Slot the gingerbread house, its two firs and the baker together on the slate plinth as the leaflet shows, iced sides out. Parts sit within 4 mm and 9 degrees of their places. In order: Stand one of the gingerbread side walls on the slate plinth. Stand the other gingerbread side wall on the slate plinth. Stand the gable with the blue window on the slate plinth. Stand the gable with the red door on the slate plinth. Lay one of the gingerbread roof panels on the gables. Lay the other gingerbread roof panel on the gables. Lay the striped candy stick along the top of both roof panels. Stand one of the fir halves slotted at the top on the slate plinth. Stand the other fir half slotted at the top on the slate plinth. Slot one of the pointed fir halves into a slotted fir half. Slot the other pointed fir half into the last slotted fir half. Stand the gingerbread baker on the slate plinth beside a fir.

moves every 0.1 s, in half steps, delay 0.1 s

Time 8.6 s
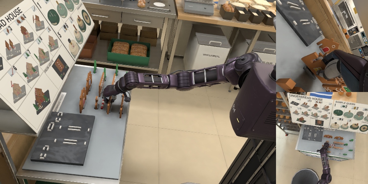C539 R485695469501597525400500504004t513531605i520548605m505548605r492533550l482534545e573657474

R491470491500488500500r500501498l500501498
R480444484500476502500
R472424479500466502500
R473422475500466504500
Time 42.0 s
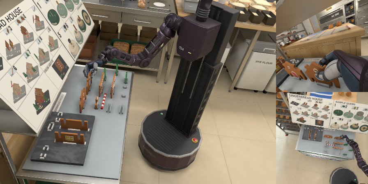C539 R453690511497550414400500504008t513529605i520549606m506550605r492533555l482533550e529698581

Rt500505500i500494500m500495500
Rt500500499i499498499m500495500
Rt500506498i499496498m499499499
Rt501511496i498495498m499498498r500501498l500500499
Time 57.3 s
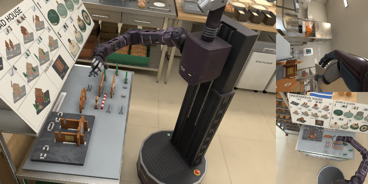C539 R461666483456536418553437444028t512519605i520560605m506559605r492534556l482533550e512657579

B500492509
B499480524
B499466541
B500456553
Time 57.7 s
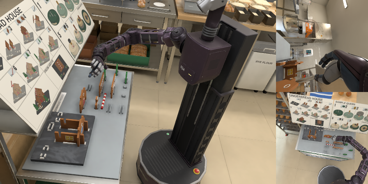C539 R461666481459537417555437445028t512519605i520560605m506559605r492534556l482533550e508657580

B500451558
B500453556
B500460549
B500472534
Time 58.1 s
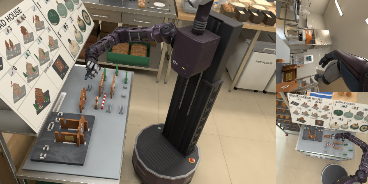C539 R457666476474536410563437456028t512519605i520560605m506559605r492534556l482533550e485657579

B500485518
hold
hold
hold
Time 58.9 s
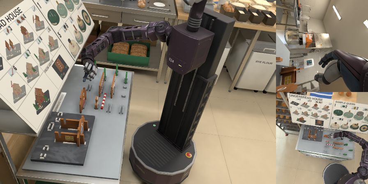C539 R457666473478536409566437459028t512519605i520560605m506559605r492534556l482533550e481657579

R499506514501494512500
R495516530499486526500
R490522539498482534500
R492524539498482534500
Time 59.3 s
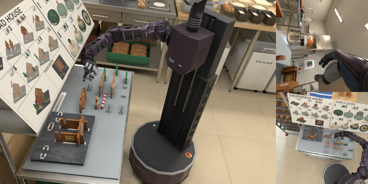C539 R456667476479535409572442461028t512519605i520560605m506559605r492534556l482533550e482657580

R492524537500482534500
R492524535500480534500
R493524531500480534500
R491528527501480532500
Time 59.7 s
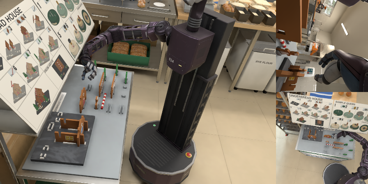C539 R454672484484529406589462473028t512519605i520560605m506559605r492534556l482533550e481657580

R492532519501482532500
R491538511501482532500
R494542503502480534500
R492544497503480532500
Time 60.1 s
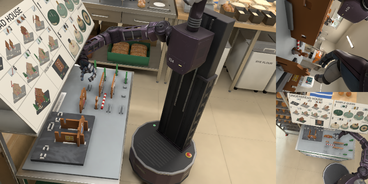C539 R453678487489526404597480483028t512519605i520560605m506559605r492534556l482533550e481657577

R494536495501484526500
R499526494500490518500
R500514496501494510500
hold
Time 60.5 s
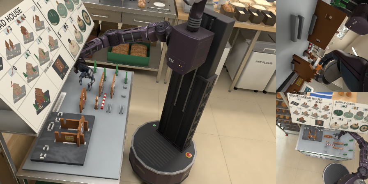C539 R451685487495525403600498494028t512519605i520560605m506559605r492534556l482533550e480659571

hold
hold
R502502484500500502500t500505500i500496500m500495500
R501506468
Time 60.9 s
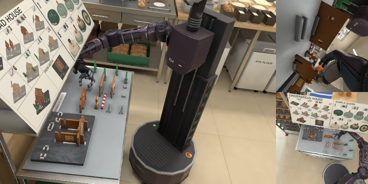C539 R451686487496526404600500495028t512519605i520560605m506559605r492534556l482533550e480659570

R502510458t500505500i500495500
R501510458t500503499i500499500m500499500
R500510460t501507498i500497499m500497499r500500498l500500499
R500510460t500502500i500499500m500499500r500500499l500499500
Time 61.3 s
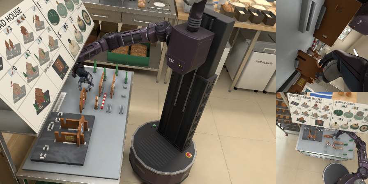C539 R451688478496526403600500496016t513526604i520555605m506554605r492534555l482533550e479661561

R502508466t500505499i500497499m500497499r500500499l500500499
R503504476t501508498i499496499m499496499r500500498l500500498
R501502488t500497501i500500501m500501501r500500501l500500501
R502500496i500502501l500500501
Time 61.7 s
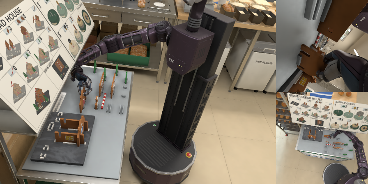C539 R451690473496526403600500496007t513532603i520552604m505551604r492534554l482533548e479662556

Rt499492502
Rt500503500i500495500m500495500
Rt500506500i500495500
Ri500495500m500494500
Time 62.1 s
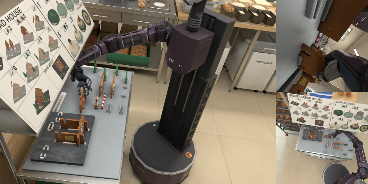C539 R451690473496526403600500495012t513527605i520552605m505551606r492534555l482533550e479662556

Rt500505500i500495500m500494500
Rt500500499i500495500m500499500
Rt500502499i500497500m500498499
Rt500507498i499498499m500497498
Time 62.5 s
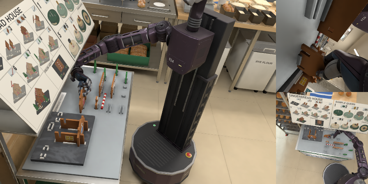C539 R451690473496526403600500495006t513529605i520547606m506547606r492534555l482533550e479662556

Rt501513496i499497498m499495497r500500498l501500498
Rt501514495i499496497m499494497
R502492500t501513496i499495498r500500497
R502482500t501512496l501500498
R502474500r500500498
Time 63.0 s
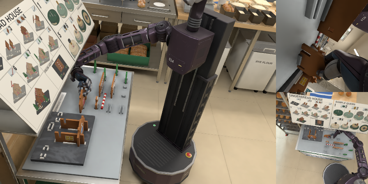C539 R451689473496526404600500495004t513531604i520548605m505547605r492534553l483533548e479661556

R504474500r500500498l500500498
R504482498
Ri499494498r500500498l500500498
hold
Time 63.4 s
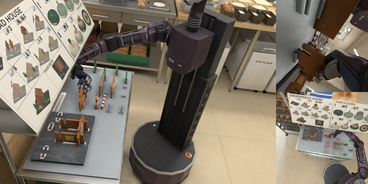C539 R451686473495526404600500495004t513531604i520548605m505547605r492534551l482533546e478660557

Rr500500498l500501498
hold
R505484494496506500500
R508458481490518499500r500501499l500501499
R511440471484528496500
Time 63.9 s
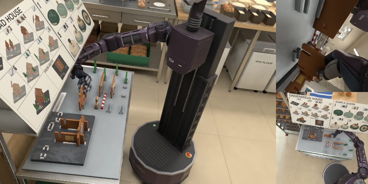C539 R451684472493524403600500493003t513531604i520548605m505547605r492534549l482534544e478660560

R514434465480532496500
R514438465480534496500
R514440463480536496500r499501499
R516442462483536494500
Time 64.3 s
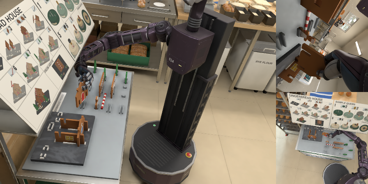C539 R452672465473514405596496472003t513531604i520548605m505547605r492534548l482535543e480661567

R516442460483534494500
R514440459484534496500
R515438457484536496500
R512448467486528497500
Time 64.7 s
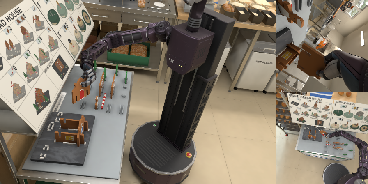C539 R453662459455506411588489454003t513531604i520548605m505547605r491535547l482535543e480661568

R510468481492516497500
R505488494
hold
hold
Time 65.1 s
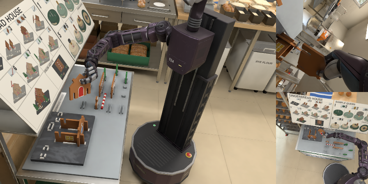C539 R454655455443502418581485444003t513531604i520548605m505547605r491535547l482535543e479660567

hold
hold
R504500498
R502500496
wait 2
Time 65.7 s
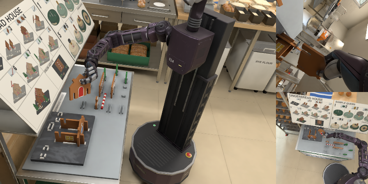C539 R454655455444502418581485444003t513531604i520548605m505547605r491535547l482535543e479660567

hold
R504498500
B500502498
B501506496
B502511492
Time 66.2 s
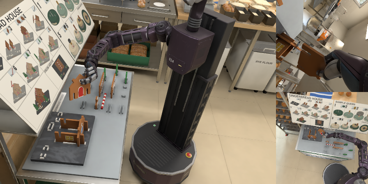C539 R454655455443502418581484443003t513531604i520548605m505547605r491535547l482535543e480660566

B502516489
B503521486
B504526483
B505530479
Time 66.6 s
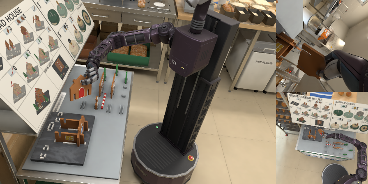C539 R455655453441502420579485441003t513531604i520548605m505547605r491535547l482535543e484660565

B505534476
B505538473
B506542470
B508546467
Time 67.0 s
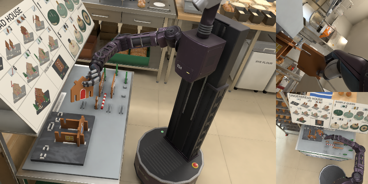C539 R458655451434502425574485435003t513531604i520548605m505547605r491535547l482535543e497660559

Rt500511496i499494497r500501499 B509550465
B509553463
B509557460
B510560458
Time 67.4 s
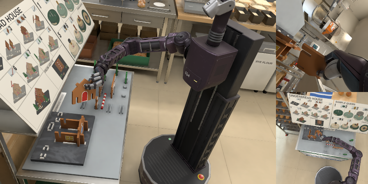C539 R461655446426502433566485427003t512531604i520547605m505547605r491536547l482535543e511660549

B510562456
B511564455
B512568452
B513571450
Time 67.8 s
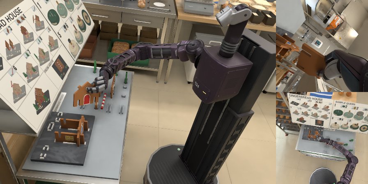C539 R464655442419502441558484420003t512531604i520547605m505547605r491536547l482535543e524660540

B513571449
B513573448
B513575447
B513575448
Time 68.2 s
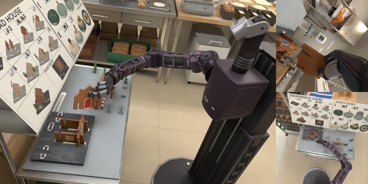C539 R468655434410502456543485411003t512531604i520547605m505547605r491536547l482535543e545660519

B514577446
B514577446
B514577445
B514577445
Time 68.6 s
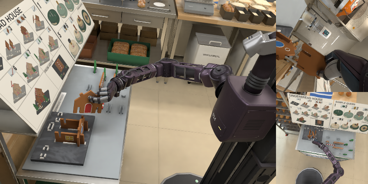C539 R469655426404502471529485405003t512531604i520547605m505547605r491536547l482535543e559660498

B514576446
B514576447
B513575447
B513575447
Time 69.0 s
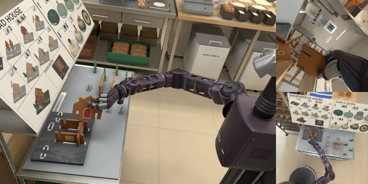C539 R470655419401502486514485402003t512531604i520547605m505547605r491536547l482535543e570660476

B513573449
B513571451
B512568452
B511565453
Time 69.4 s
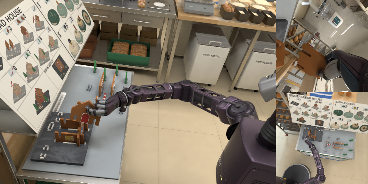C539 R469655412400502499501485401003t512531604i520547605m505547605r491536547l482535543e575660459

B511564454
B510561457
B510558459
B509555462
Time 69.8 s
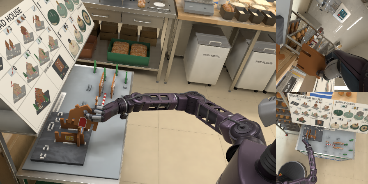C539 R468655406401502512488485402003t512531604i520547605m505547605r491536547l482535543e579660438

B509551464
B508548467
B507544469
B506540472
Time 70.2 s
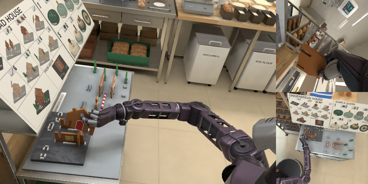C539 R466655401403502523477485404003t512531604i520547605m505547605r491536547l482535543e580660418

B505535475
Rt502512496 B504531478
B504527481
B504522484
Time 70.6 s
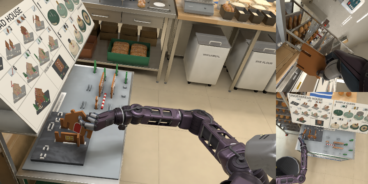C539 R465655398404502529471485406003t512531604i520547605m505547605r491536547l482535543e580660409

B503518487
B501513491
B501508495
hold
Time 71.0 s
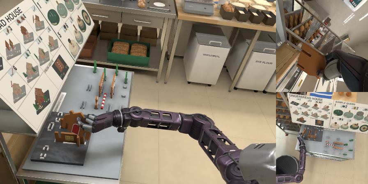C539 R465655397405502532468485407003t513531604i520547605m505547605r491536547l482535543e580660403

hold
hold
hold
hold
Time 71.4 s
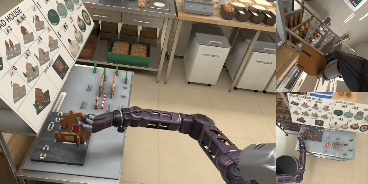C539 R465655397405502532468485407003t513531604i520547605m505547605r491536547l482535543e579660403

R483506506498514498500
R468512519496530496500
R459516526494540495500
R459516526496540496500
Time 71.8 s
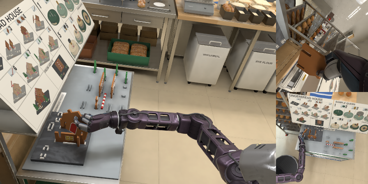C539 R460657400411505546454483413003t513531604i520547605m505547605r491536547l482535543e576658403

R461516526497540494500
R461514526497542494500
R463514526497542494500
R463514524497542492500
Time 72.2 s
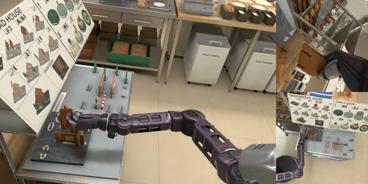C539 R453661407427509567432483428003t513531604i520547605m505547605r491536547l482535543e566653402

R465514522497540490500
R468512521499540490500
R468512519499540490500
R470510515499540490500
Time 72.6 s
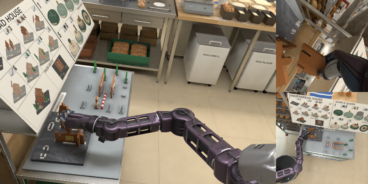C539 R447663411444514582417487446003t513531604i520547605m505547605r491536547l482535543e558651400

R470510513499540490500
R473510511499540490500
R475510509499540490500e434490457
R477510508499540488500
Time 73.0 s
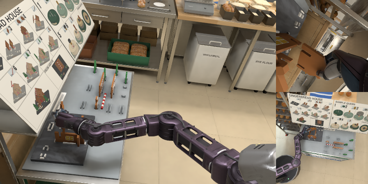C539 R442666415471518594404493472003t513531604i520547605m505547605r491536547l482535543e542650392

R479510508499542488500
R481512506499540490500
R488510503499532492500
R494508499499522494500
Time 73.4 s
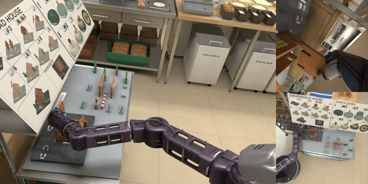C539 R439668417495519598400499495003t513531604i520547605m505547605r491536547l482535543e532649383

R498504498498512496500
R500500498
hold
hold
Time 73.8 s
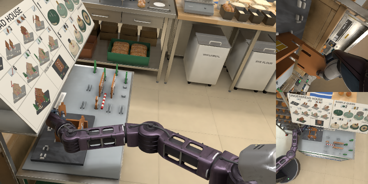C539 R439669417503520598400502502003t513531604i520547605m505547605r491536547l482535543e527649378

hold
hold
R502498498
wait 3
R500498496500502498500
R501500494498504498500
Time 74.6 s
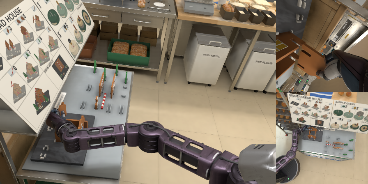C539 R439669417503520598400502502003t513531604i520547605m505547605r491536547l482535543e527649378

R499502494
R498506496
R500508496
R502508496
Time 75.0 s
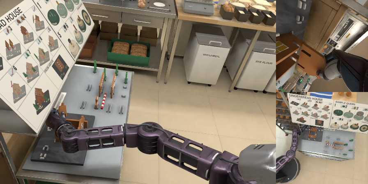C539 R439670417505521598400503504003t513531604i520547605m505547605r491536547l482535543e527649377

R502508496
R500506498
R500504498
hold
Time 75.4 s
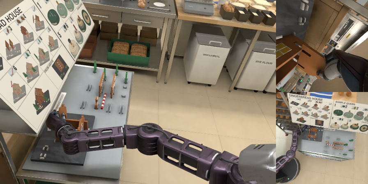C539 R439672417504521598400503504003t513531604i520547605m505547605r491536547l482535543e527650376

Rt500512496i499495499m500493497
hold
hold
R500512496
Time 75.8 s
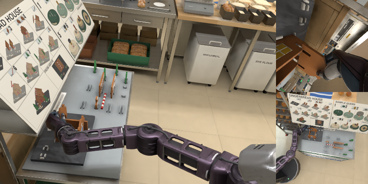C539 R439672417504521598400503504003t513531604i520548605m506547605r491536547l482535543e527650376

R498524496
R498534496502500498500
R500532496
R500524496
